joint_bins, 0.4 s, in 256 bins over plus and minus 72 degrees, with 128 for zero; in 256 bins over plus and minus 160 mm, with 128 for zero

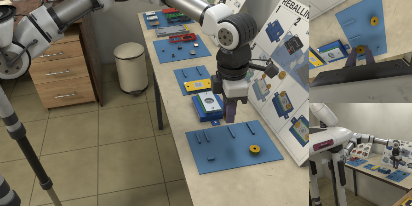R joints -17 110 103 87 68 78 -52, 750 -248 88, -1 -1 -100, -24 -97 1, 24. Torso joints 623. Base. Camera 459 -745 574, 16 77 -61, 96 -27 -9

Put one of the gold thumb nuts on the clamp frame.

108 129 125 140 130 126 84 33 127 128 128 128
